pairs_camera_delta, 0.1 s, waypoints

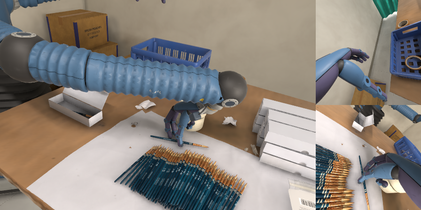R 64 104 676, -15 87 47, -61 -45 65, 19, tips 20 26 145, 23 71 142, 7 48 142, -8 24 72. L -36 -542 1120, -7 84 53, -97 6 -24, 116, tips 15 27 139, 23 -111 142, 6 -111 142, -10 -112 137. Camera 456, 7 -85 -53

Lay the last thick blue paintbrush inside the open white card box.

R: position x=+0 y=+0 z=-1 rotation rx=+0.8 ry=+0.4 rz=-0.5 grip=-1 thumb thumb_x=+0 thumb_y=+0 thumb_z=+0 index index_x=+0 index_y=+0 index_z=+0 middle middle_x=-1 middle_y=+1 middle_z=+1 ring ring_x=+0 ring_y=+0 ring_z=+0 | L: position x=+0 y=+0 z=+0 rotation rx=+0.0 ry=+0.0 rz=-0.1
